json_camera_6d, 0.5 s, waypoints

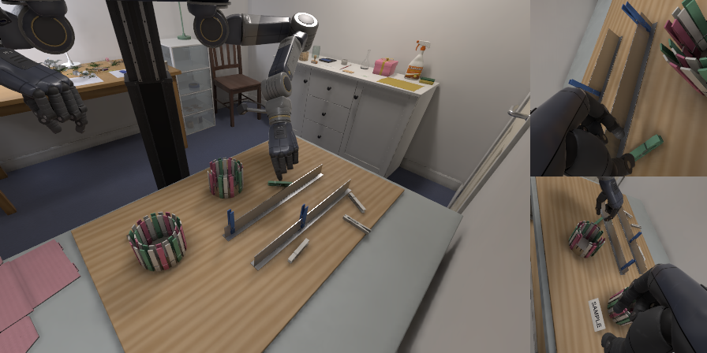R -378 -96 461, -4 79 62, 100 -1 7, 14, tips 15 26 124, 15 68 125, 7 44 74, -10 41 66, -21 39 59. L 42 -11 694, 13 81 57, 2 -58 82, 10, tips 15 -30 124, 15 -65 126, 6 -44 75, -10 -40 66, -21 -39 59. Base. Camera 473, 4 -79 -61
{"right": {"position": [-0.378, -0.096, 0.461], "rotation": [-0.065, -0.617, 0.784, 0.997, -0.010, 0.074], "gripper": 0.014, "thumb": [0.015, 0.026, 0.124], "index": [0.015, 0.068, 0.125], "middle": [0.007, 0.044, 0.074], "ring": [-0.010, 0.041, 0.066], "little": [-0.021, 0.039, 0.059]}, "left": {"position": [0.042, -0.011, 0.694], "rotation": [-0.991, 0.097, 0.090, 0.018, -0.578, 0.816], "gripper": 0.010, "thumb": [0.015, -0.030, 0.124], "index": [0.015, -0.065, 0.126], "middle": [0.006, -0.044, 0.075], "ring": [-0.010, -0.040, 0.066], "little": [-0.021, -0.039, 0.059]}, "base": [0.000, 0.000, 0.000]}

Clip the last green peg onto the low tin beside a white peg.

{"right": {"position": [-0.377, -0.096, 0.460], "rotation": [-0.065, -0.617, 0.784, 0.997, -0.010, 0.074], "gripper": 0.015, "thumb": [0.015, 0.027, 0.124], "index": [0.014, 0.068, 0.125], "middle": [0.006, 0.044, 0.074], "ring": [-0.010, 0.041, 0.065], "little": [-0.021, 0.039, 0.059]}, "left": {"position": [0.041, 0.017, 0.715], "rotation": [-0.991, 0.085, 0.105, 0.037, -0.578, 0.815], "gripper": 0.010, "thumb": [0.015, -0.030, 0.124], "index": [0.015, -0.066, 0.126], "middle": [0.006, -0.044, 0.074], "ring": [-0.010, -0.041, 0.066], "little": [-0.021, -0.038, 0.058]}, "base": [0.000, 0.000, 0.000]}
